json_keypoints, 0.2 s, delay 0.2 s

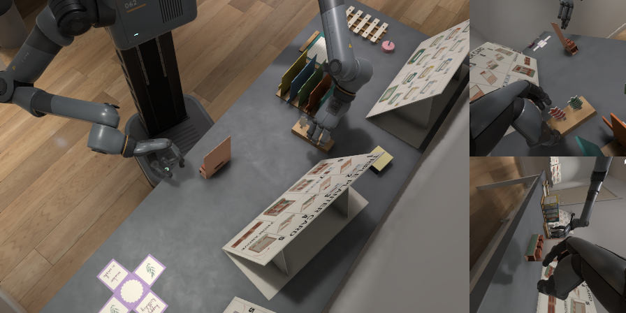R 509 -168 83, 71 19 -68, -7 98 20, 15, tips 17 24 124, 25 68 125, 6 44 75, -13 41 66. L 619 279 70, 0 0 -100, -36 93 0, 53, tips 17 -12 124, 27 -82 125, 6 -82 125, -16 -82 121. Camera 1075 -305 1195, -40 24 -88, 52 85 0
{"right": {"points": [424.1, -190.5, 164.2, 510.5, -184.7, 79.3, 508.1, -150.3, 86.5], "thumb": [17.1, 24.1, 123.5], "index": [25.5, 68.3, 124.8], "middle": [5.6, 43.5, 74.6], "ring": [-13.1, 40.7, 66.3]}, "left": {"points": [619.1, 278.6, 190.2, 606.0, 313.4, 70.3, 632.4, 245.0, 70.0], "thumb": [16.8, -12.1, 123.6], "index": [26.7, -81.6, 124.7], "middle": [5.6, -82.0, 124.9], "ring": [-15.7, -81.9, 121.2]}}

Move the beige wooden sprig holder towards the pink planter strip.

{"right": {"points": [424.4, -190.5, 164.0, 510.9, -184.7, 79.1, 508.4, -150.2, 86.3], "thumb": [17.2, 23.9, 123.5], "index": [25.2, 67.6, 124.7], "middle": [5.6, 43.5, 74.7], "ring": [-13.2, 40.6, 66.4]}, "left": {"points": [620.8, 278.5, 160.5, 607.8, 313.4, 40.6, 634.2, 244.9, 40.3], "thumb": [16.9, -11.7, 123.6], "index": [26.7, -82.2, 124.9], "middle": [5.6, -81.8, 124.9], "ring": [-15.8, -81.6, 121.2]}}
